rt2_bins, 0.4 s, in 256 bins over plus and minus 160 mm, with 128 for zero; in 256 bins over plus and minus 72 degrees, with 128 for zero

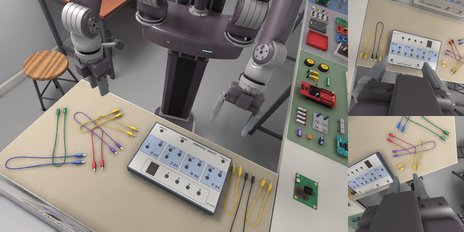R 452 -260 297, 4 2 -100, -49 -87 -4, 38. L 492 168 312, 44 -13 -89, -23 -97 2, 94. Base. Camera 841 -3 806, -56 0 -83, -18 97 12

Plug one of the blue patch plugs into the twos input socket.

0 197 101 99 133 125 84 153 135 133 130 128 123 126 0 128 128 128
